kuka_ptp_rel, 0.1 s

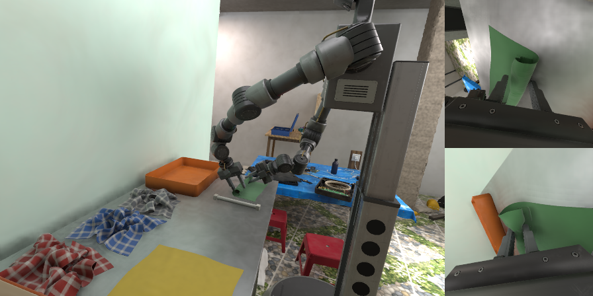R joints 15 18 -90 83 61 -42 -55, 439 -110 25, 82 3 -57, -57 -2 -82, 19. L joints 62 -2 -120 42 -50 32 58, 449 32 27, -41 -33 -85, 90 3 -44, 44. Torso joints 915. Base. Camera 143 1082 452, 35 -91 -21, -92 -38 8

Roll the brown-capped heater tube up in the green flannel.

R: GRIP(16.3)
L: PTP_REL {A1 0.03, A2 0.49, A3 0.53, A4 1.15, A5 -0.08, A6 -0.92, A7 0.25}
L: GRIP(41.3)
